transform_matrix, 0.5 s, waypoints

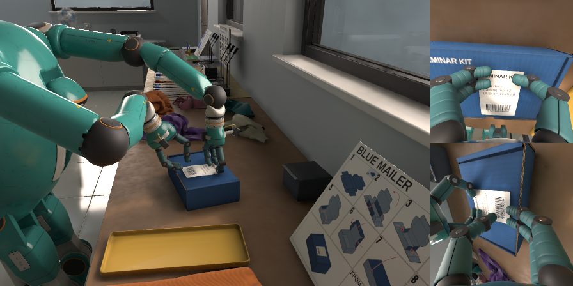R 460 -39 112, 52 11 -84, -83 -18 -53, 15, tips 0 -17 145, 12 16 147, -12 16 147. L 566 -17 71, 1 0 -100, 21 -98 0, 31, tips 0 25 130, 12 -23 131, -12 -24 131. Base. Camera 427 -1025 576, 13 92 -38, 99 -14 0
right matrix: 0.210 -0.826 0.523 0.460 -0.978 -0.178 0.112 -0.039 0.001 -0.535 -0.845 0.112; gripper: 0.015; thumb: 0.000 -0.017 0.145; index: 0.012 0.016 0.147; middle: -0.012 0.016 0.147
left matrix: 0.978 0.208 0.009 0.566 0.208 -0.978 0.001 -0.017 0.009 0.001 -1.000 0.071; gripper: 0.031; thumb: 0.000 0.025 0.130; index: 0.012 -0.023 0.131; middle: -0.012 -0.024 0.131
base: 0.000 0.000 0.000

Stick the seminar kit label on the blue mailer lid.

right matrix: 0.210 -0.827 0.522 0.462 -0.978 -0.178 0.111 -0.039 0.001 -0.534 -0.846 0.109; thumb: 0.000 -0.016 0.145; middle: -0.012 0.015 0.147
left matrix: 0.979 0.205 0.001 0.564 0.205 -0.979 -0.002 -0.016 0.000 0.002 -1.000 0.060; gripper: 0.036; thumb: 0.000 0.026 0.132; index: 0.012 -0.028 0.134; middle: -0.012 -0.025 0.133
